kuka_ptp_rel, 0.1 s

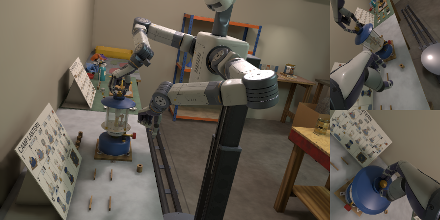R joints 100 24 -107 120 53 -71 91, 476 4 1130, 0 -1 -100, 96 27 -1, 30, tips 11 24 124, 24 68 125, 6 69 125, -10 41 59, -22 40 53. L joints 34 91 -56 129 105 -44 -50, 344 278 1062, 0 0 -100, -27 96 0, 27, tips 15 -18 125, 15 -76 125, 6 -43 74, -10 -40 66, -21 -39 60. Torso joints 862. Base. Camera 506 1325 1538, -18 -93 -33, -98 14 15

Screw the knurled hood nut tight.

R: PTP_REL {A1 0.97, A2 1.88, A3 -1.34, A4 -1.31, A5 4.36, A6 8.21, A7 -12.72}
R: GRIP(30.3)
R: SET_thumb({thumb_x 0.8, thumb_y 1.0, thumb_z 0.1})
R: SET_ring({ring_x 0.1, ring_y -0.5, ring_z 1.9})
L: PTP_REL {A1 -0.01, A2 0.07, A3 -0.02, A4 -0.03, A5 0.14, A6 0.04, A7 -0.16}
L: GRIP(26.8)
